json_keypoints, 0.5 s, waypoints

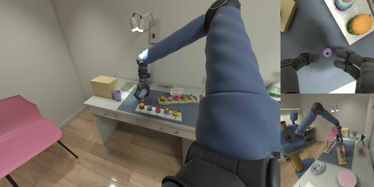R 692 -517 43, 0 0 -100, 5 100 0, 38, tips 0 -31 159, 15 29 160, -15 29 160. Base. Head -37 31. Camera 127 -61 534, 68 -52 -52, -60 -80 0
{"arm": {"points": [691.9, -517.3, 163.0, 690.4, -545.8, 43.0, 693.3, -488.1, 43.1], "thumb": [0.0, -30.9, 158.9], "index": [15.2, 29.4, 160.3], "middle": [-15.2, 29.4, 160.0]}, "base": [0.0, 0.0, 0.000], "head": [-0.650, 0.540]}

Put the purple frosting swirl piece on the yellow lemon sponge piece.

{"arm": {"points": [691.8, -518.6, 130.8, 690.6, -547.3, 10.7, 693.4, -489.1, 10.9], "thumb": [0.0, -30.7, 159.0], "index": [15.2, 29.6, 160.3], "middle": [-15.2, 28.9, 160.1]}, "head": [-0.647, 0.542]}
